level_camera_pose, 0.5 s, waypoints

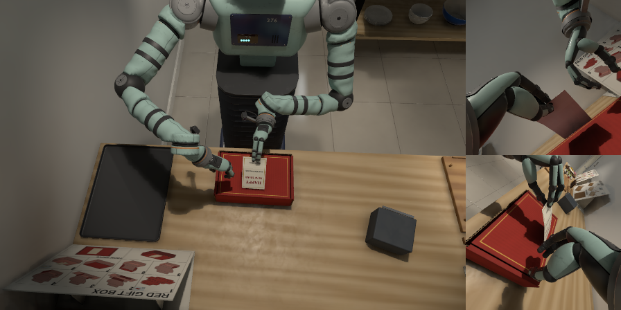R -66 923 387, -7 100 2, 97 7 -24, 30, tips 13 18 105, 18 60 106, 3 60 105. L 48 895 421, -18 57 -80, 7 82 57, 0, tips 13 -33 103, 17 -42 105, 3 -42 105. Base. Camera 1924, -2 90 44, 100 3 0
R484731347493600502597507476030t500500500i500500500m500500500 L512724355482557420507582557000t500500500i500500500m500500500 B500500500

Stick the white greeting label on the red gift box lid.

R498735343493600502597507476030t500499500m500500499 L513734360483556419505582556000t501491497i500507497m500504498
